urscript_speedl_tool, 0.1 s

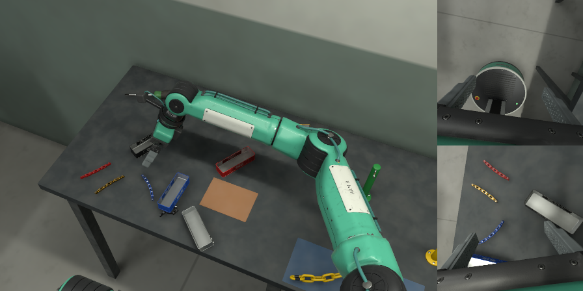R -198 1019 769, -47 88 -9, 12 16 98, 110. L -211 903 226, 0 100 0, 40 0 91, 110. Camera 1115, -1 80 61, 100 1 0

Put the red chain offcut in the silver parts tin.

speedl(in_tool([0.207, -0.059, 0.083, -0.15, 0.05, -0.44]), a=5) # right
rq_move(0) # right
speedl(in_tool([0.000, 0.000, 0.000, 0.00, 0.00, 0.00]), a=5) # left
rq_move(0) # left
